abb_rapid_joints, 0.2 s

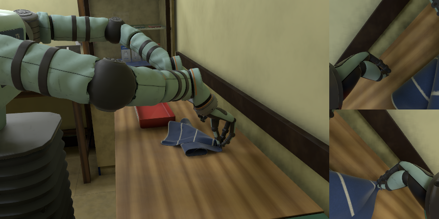R joints 79 35 -75 72 65 -69 85, 654 -94 828, 0 0 -100, 100 0 0, 0, tips 12 31 105, 20 38 104, 3 39 106. L joints 91 37 -96 74 71 -58 93, 648 94 828, 0 0 -100, -100 0 0, 0, tips 11 -39 102, 20 -41 105, 2 -42 106. Torso joints 217. Base. Camera 389 -828 1191, 13 94 -32, 99 -15 -3
T_ROB_R: MoveAbsJ [79.0,34.9,-74.9,71.6,64.6,-69.2,84.7], vmax, fine, tool0;
T_ROB_R: g_MoveTo 0.0;
T_ROB_R: Set_thumb [12.1,31.4,105.5];
T_ROB_R: Set_index [19.7,38.4,104.3];
T_ROB_R: Set_middle [3.2,39.3,105.7];
T_ROB_L: MoveAbsJ [90.8,36.6,-95.7,73.7,70.6,-58.2,92.6], vmax, fine, tool0;
T_ROB_L: g_MoveTo 0.0;
T_ROB_L: Set_thumb [10.7,-39.3,102.2];
T_ROB_L: Set_index [20.0,-41.0,104.9];
T_ROB_L: Set_middle [2.1,-42.5,105.8];
Set_torso [217.2];
Set_base [0.0,0.0,0.0];

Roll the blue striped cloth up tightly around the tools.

T_ROB_R: MoveAbsJ [78.3,34.2,-75.0,70.4,63.5,-68.0,84.4], vmax, fine, tool0;
T_ROB_R: Set_thumb [14.1,50.3,98.2];
T_ROB_R: Set_index [16.0,29.1,99.8];
T_ROB_R: Set_middle [4.0,33.1,102.1];
T_ROB_L: MoveAbsJ [89.9,36.0,-95.7,72.8,69.4,-57.5,92.8], vmax, fine, tool0;
T_ROB_L: Set_thumb [10.5,-38.4,102.0];
T_ROB_L: Set_index [20.0,-41.7,105.4];
T_ROB_L: Set_middle [2.7,-42.3,105.6];
Set_base [-0.1,0.0,0.0];
